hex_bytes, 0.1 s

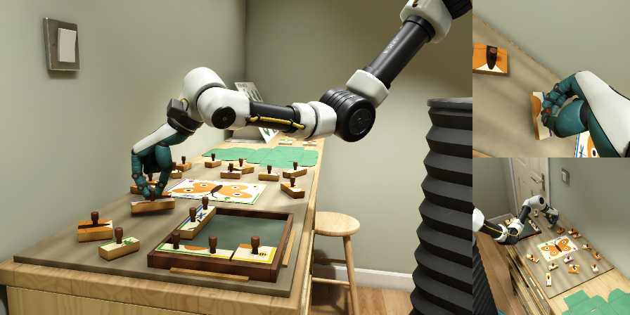R -162 216 777, 0 100 1, -97 0 24, 4, tips 15 36 123, 24 57 125, 6 53 124, -10 40 64, -21 40 58. Base. Camera 277, 0 19 98, 100 -1 0

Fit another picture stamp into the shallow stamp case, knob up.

7FC7E57648047FD81CFFF8008008007FD7F08018008008008008007EB800800800800800800
